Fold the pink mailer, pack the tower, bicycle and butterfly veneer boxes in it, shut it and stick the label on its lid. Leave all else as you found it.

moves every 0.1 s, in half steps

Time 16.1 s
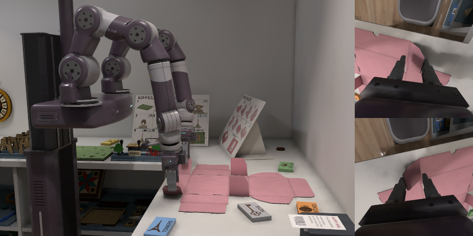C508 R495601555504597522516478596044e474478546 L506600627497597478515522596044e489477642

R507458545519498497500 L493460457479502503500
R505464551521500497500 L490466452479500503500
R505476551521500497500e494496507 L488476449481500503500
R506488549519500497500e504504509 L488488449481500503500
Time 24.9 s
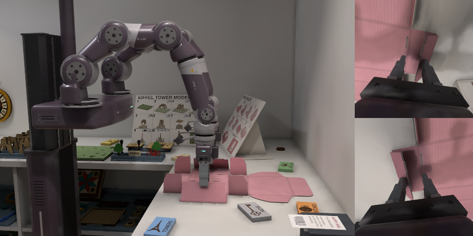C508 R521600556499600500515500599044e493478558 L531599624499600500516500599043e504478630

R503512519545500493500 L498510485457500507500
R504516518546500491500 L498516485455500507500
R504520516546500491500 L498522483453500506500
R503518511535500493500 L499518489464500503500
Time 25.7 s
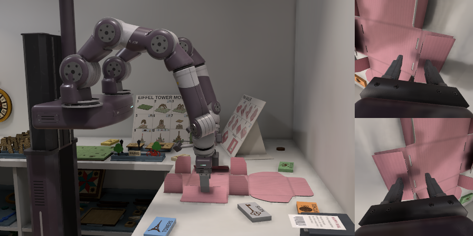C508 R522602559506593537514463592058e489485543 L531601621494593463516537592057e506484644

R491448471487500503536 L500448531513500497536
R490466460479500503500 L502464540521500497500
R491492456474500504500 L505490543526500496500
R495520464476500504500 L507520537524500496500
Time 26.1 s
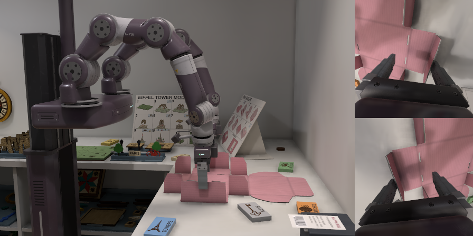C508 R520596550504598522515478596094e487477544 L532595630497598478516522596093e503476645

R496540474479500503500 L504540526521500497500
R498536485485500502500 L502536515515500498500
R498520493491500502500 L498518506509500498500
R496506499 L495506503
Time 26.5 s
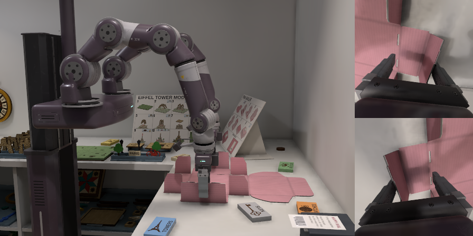C508 R520602547502599513515487598094e490481545 L533601633498599487517513598093e506481643

R496500501498500499500
hold
hold
hold
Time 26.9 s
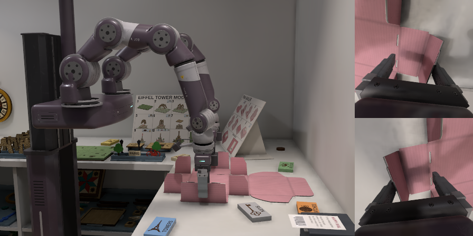C508 R520602547502599512515488598094e490481545 L533602633498599488517513598093e506481642

hold
R500526506494500500500 L500526494509498498500
R501550513487502503500 L501550488513498497500
R503544513489502501500 L502544484509500498500
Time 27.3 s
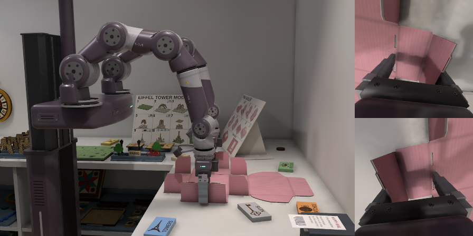C508 R520609549501600507516493598094e493486548 L533609631499600494516507599093e508485639

R501524513 L499524487
R499510512 L497508489
R498506516502500501500 L493504486
R500506516 L496504484
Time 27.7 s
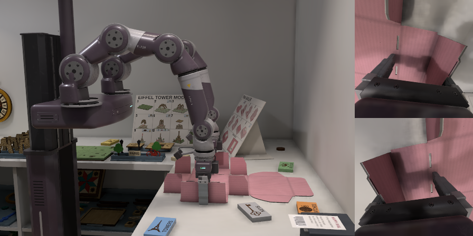C508 R521611551501600504516496599094e494488551 L533610629499600496516505599094e508488636

R502502515 L498502485
R503494513 L499494489
R502484509 L500482494
R500468508507500498500 L498466491494500500500
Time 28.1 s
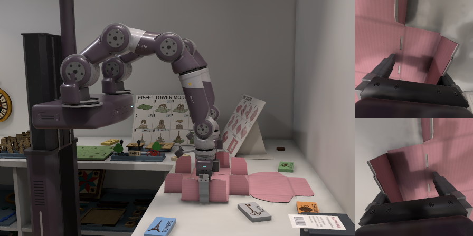C508 R521609553501600505516495599094e494487552 L533608628499600495516505599094e508486635

R499456512509500498500 L495456488492500500500
R499452518509500498500 L494452482494500500500
R499456518508500500500 L494456482493500502500
R499486496508498500500 L499486504491500502500
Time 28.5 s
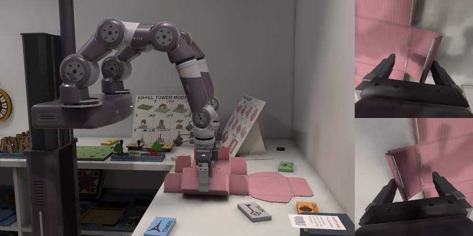C508 R521600555502599510516490598094e491479552 L533599625499600490516510598094e505479636

R495520470511500499500 L504520532489500501500
R495536470515500498500 L505538530485500502500
R497536487518500496500 L501538513483500502500
R498520506514500495500 L497520495487500501500
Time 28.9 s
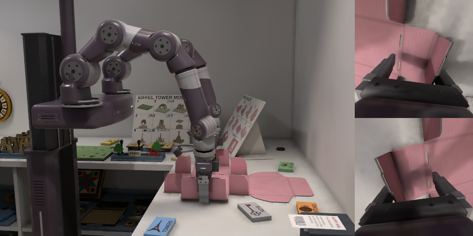C508 R521608551503598520516479596094e491486544 L533607630496598480515521597093e507486643

R500496516511500497500 L496496484489500501500
R500470516518500496500 L494470484483500502500
R499454512524500496500 L495454488476500504500
R499448518526500496500 L494448482472500505500
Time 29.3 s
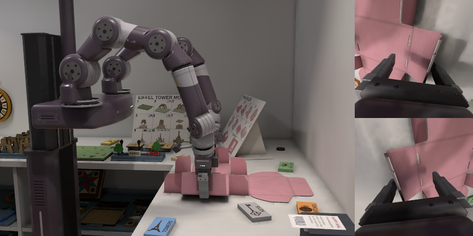C508 R521602553506595532516468593094e488485542 L533601627495595469515532594094e505484646

R501448527526500496500 L494450474474500504500
R503456536521498497500 L492458467481500503500
R504466538513498497500 L492466461487502503500
R506474541506500500500 L492472459
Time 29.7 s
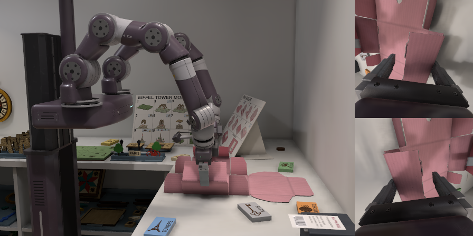C508 R522593560508589545514454588094e485480542 L532592620492589455514546588094e503480647

R503478536 L493478465
R497488503 L499488498498500499500
R493496465 L503494536
R491492446498500499500 L508492556502500499500
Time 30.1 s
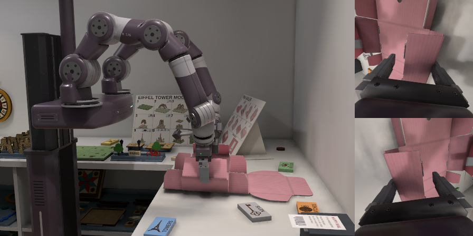C508 R522590559507589546515454587094e485478542 L532589621492589454514546587094e502478647

R490482444492500500500 L508482556509500498500
R491456463479500503500 L505456536521500497500
R495432488468498504500 L495432513532500496500
R501432521463484499500 L468432496542500499500
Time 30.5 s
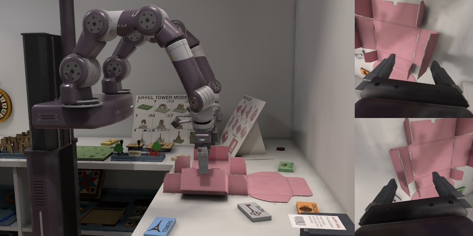C508 R521580554506595530513469594094e481468542 L532579627495595471515530594093e499467647

R506446547467468493500 L440448486545502503460
R510472563481454487500 L416474488537502510460
R511494567496444482500 L396496494526502517460
R511504569505438481500 L387510497520502520483
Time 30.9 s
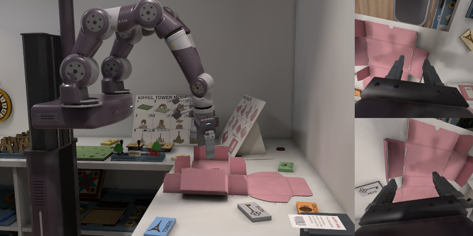C508 R524575567507597521475481595094e479461555 L513575625486599495515507599038e490456637

R508504570508438479500 L391520498518502517500
R508504570506438479500 L419548500513502514500
R510504571506438479500 L452574500508502508500
R510504571508438479500 L479554501
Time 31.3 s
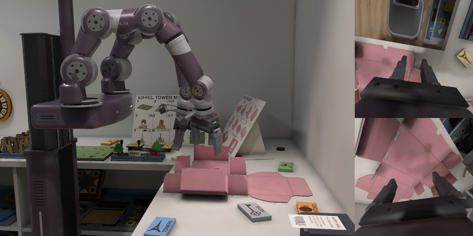C508 R526576582510595529432485572094e479465561 L498586625478597504517499599038e492462630

R511504569508438479500
R509506568508438479500
R505512567508438479500
R505538561505444481500
